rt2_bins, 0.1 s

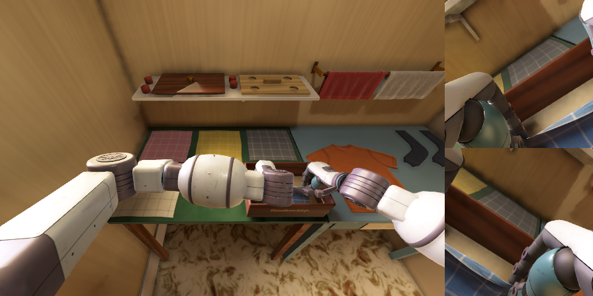R 560 -347 84, 11 0 -99, 99 0 11, 0, tips 22 47 154, 30 66 155, 6 65 155. L 566 -162 86, 12 1 -99, -99 0 -12, 0, tips 17 -47 154, 26 -63 155, 5 -62 155. Base. Head 0 46. Camera 187 0 683, 70 0 -72, 0 -100 0

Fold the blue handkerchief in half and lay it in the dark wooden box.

0 132 128 123 128 125 128 255 128 128 128 128 128 128 128 128 128 132 128 124 128 125 128 255 128 128 128 128 128 128 128 128 128 128 128 128 128 128
